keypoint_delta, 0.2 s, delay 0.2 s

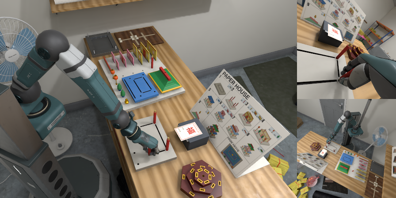R 14 872 517, 3 100 1, 95 -2 -33, 7, tips 16 35 124, 24 56 125, 7 58 124. Base. Camera 928, 1 72 70, 100 -1 0

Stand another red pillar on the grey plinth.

R500506500507500497494500502t500504499i500499500m500497499 B500500500
